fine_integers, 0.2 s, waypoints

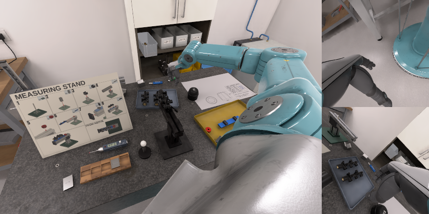R 466 -583 1036, 1 0 -100, 91 -41 0, 40, tips 15 19 125, 21 75 125, 4 75 125. L 8 325 582, -47 0 -88, -88 0 47, 96, tips 15 12 123, 21 -106 124, 4 -106 125. Base. Head -48 45. Camera 88 -62 1477, 47 -53 -71, -74 -67 0
46582,-58265,103574,26357,17082,113,4022,1521,1946,12468,2072,7462,12529,421,7474,12543,815,32479,58222,19485,-19509,-4903,9600,1519,1200,12309,2119,-10565,12424,410,-10619,12530,0,0,0,-8395,7851

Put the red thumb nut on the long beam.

46753,-58175,103518,26365,17084,60,4044,1532,1910,12473,2072,7475,12529,419,7467,12547,924,32520,58197,19475,-19496,-4900,9600,1518,1198,12310,2119,-10566,12424,410,-10619,12530,-3441,-1169,-466,-8413,7871
